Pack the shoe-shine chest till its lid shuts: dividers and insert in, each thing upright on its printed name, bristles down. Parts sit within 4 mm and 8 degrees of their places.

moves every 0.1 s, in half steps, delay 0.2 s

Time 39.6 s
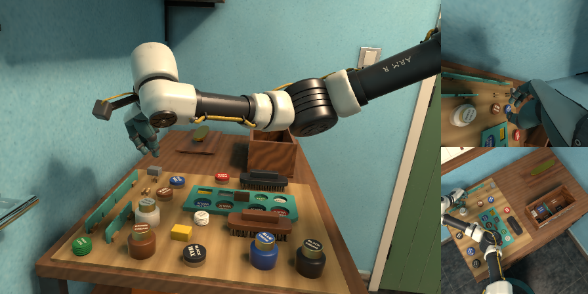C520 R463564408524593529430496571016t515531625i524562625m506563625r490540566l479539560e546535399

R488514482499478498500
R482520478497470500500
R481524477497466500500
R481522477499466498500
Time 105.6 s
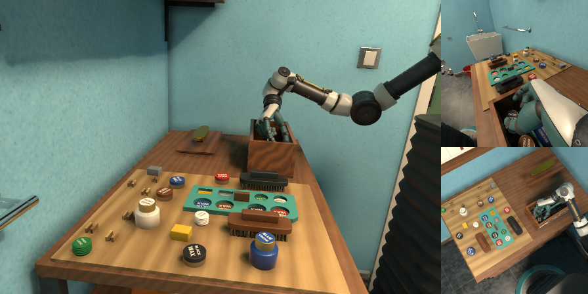C520 R552577483541575448421501439026t515519625i515577626m506543574r490540564l478539558e627552502

R456466497524506517500
R452472498525506518500
R458476499524506517500
R465480498520506515500
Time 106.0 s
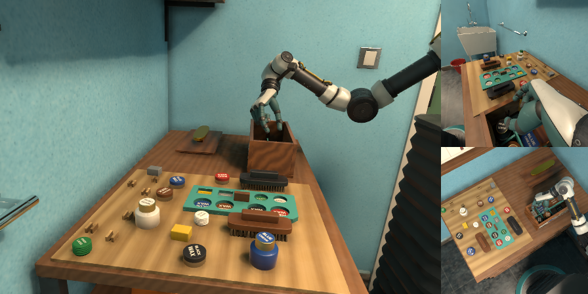C520 R544568484531585458419501442024t515519625i515575626m506543574r490540566l479539559e622550500

R473484499516504513500
R482488500512502508500
R490492498508502504500
R497494497
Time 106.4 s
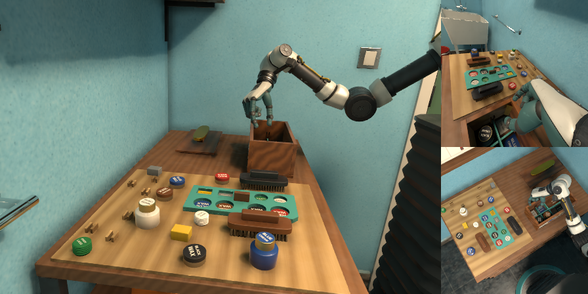C520 R536565485521593469417501445024t515519625i516575626m506543574r490540566l479539559e617548495

hold
hold
B499503503
B498511514
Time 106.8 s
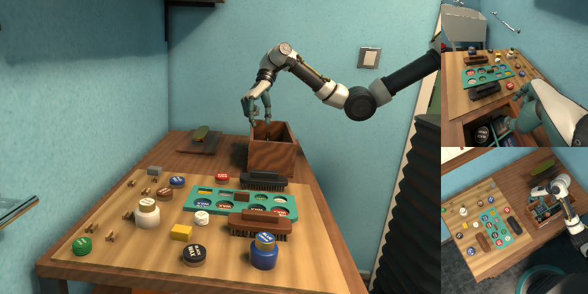C520 R535565485520594472416501446024t515519625i516575626m506543574r490540566l479539559e616547493

B495522528
B492533541
B489543552
B487550561
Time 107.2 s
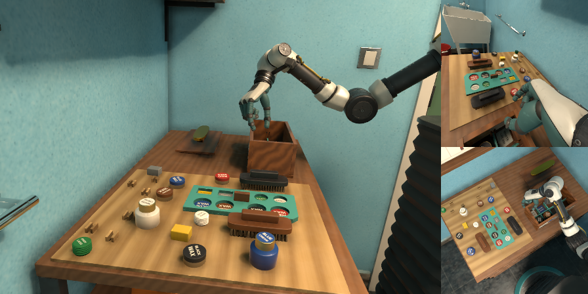C520 R533565471522594472419501441024t515519625i516575626m506543574r490540566l479539559e614547485

B486552565
B486552565
B487550562
B488544555
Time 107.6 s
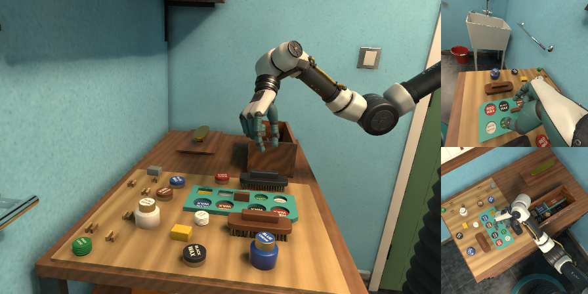C520 R532565420527594478432502427024t515519625i516575626m506543574r490540566l479539559e609547453

B490536546
B493527534
B497515518
hold
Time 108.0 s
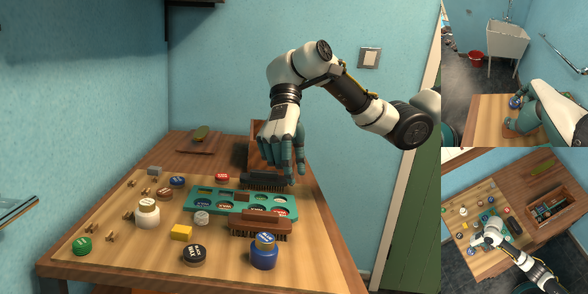C520 R539565380530594482444502417024t515519625i516575626m506543574r490540566l479539559e610547423

hold
hold
hold
hold
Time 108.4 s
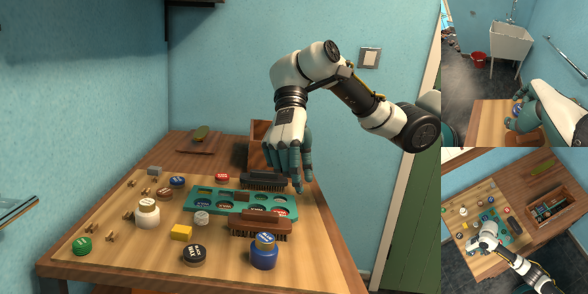C520 R540565376530594482446502416024t515519625i516575626m506543574r490540566l479539559e610547416

hold
hold
hold
hold
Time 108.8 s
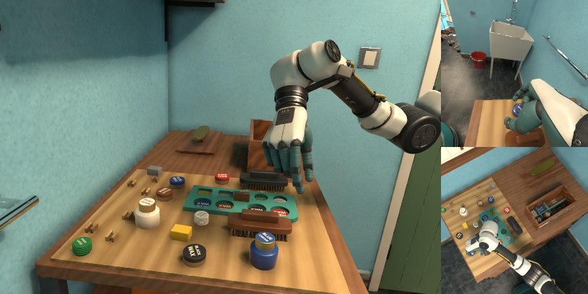C520 R540565375530594482446502416024t515519625i516575626m506543574r490540566l479539559e611547416

hold
R495502494504502505500t500494500i500506500
R484508487507502512500
R472516482512504518500
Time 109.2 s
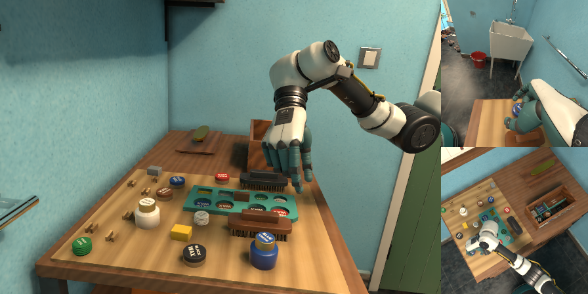C520 R540565376530594482446502416024t515519625i516575626m506543574r490540566l479539559e610547416

R464522478516506523500
R457526476517506527500
R457528476517506527500
R465534479516506523500
